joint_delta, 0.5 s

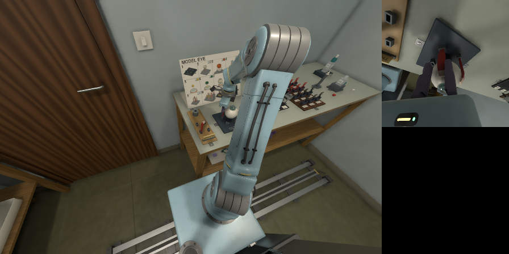R joints 35 25 10 109 -21 55 99, 469 -220 98, -1 -1 -100, 70 -71 1, 26. Torso joints 460. Base. Camera 12 158 601, 59 -22 -78, -35 -94 0

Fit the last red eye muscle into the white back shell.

R487438531532502536418500 B500500500
